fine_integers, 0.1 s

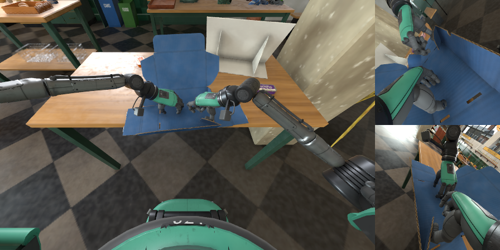R 480 -52 854, 6 11 -99, 50 85 13, 28, tips 15 17 106, 16 77 108, 6 43 74, -10 40 66, -22 39 59. L 539 76 819, 24 0 -97, -7 100 -2, 48, tips 15 -15 125, 21 -77 126, 4 -79 125, -12 -80 121, -28 -82 109. Base. Head 0 46. Camera 141 -1 1264, 58 0 -81, 0 -100 0
47982,-5224,85443,8167,29932,1920,2791,1537,1744,10646,1607,7730,10753,609,4339,7413,-1017,4034,6583,-2167,3926,5939,53875,7613,81896,-1017,29020,-139,4799,1516,-1525,12492,2084,-7735,12568,398,-7913,12537,-1225,-7971,12137,-2766,-8195,10918,0,0,0,-9,8006

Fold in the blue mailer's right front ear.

45253,-4347,83922,6872,30671,195,2801,1720,1728,10665,1595,7694,10699,611,4338,7404,-1026,4029,6542,-2141,3929,5948,53844,7929,80894,-982,29095,49,4529,1589,-1645,12521,2160,-7355,12581,401,-7933,12541,-1300,-7982,12137,-2766,-8181,10989,3,-19,-6,-11,8005
